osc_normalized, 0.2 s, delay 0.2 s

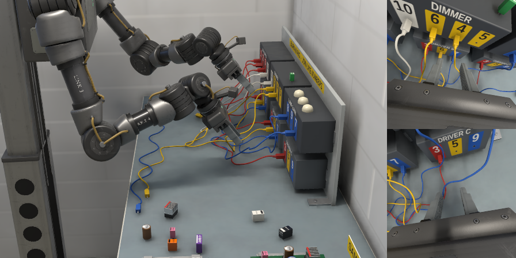R 552 -211 125, 60 1 -80, -3 -100 -4, 37. L 627 0 203, 66 -12 -74, -5 -99 12, 37. Base. Camera 325 -1671 813, 6 91 -41, 100 -8 -2

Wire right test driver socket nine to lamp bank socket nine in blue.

[0.000, 0.000, 0.000, 0.000, 0.000, 0.000, 0.33, 0.000, 0.000, 0.000, 0.000, 0.000, 0.000, 0.33, 0.000, 0.000, 0.000]
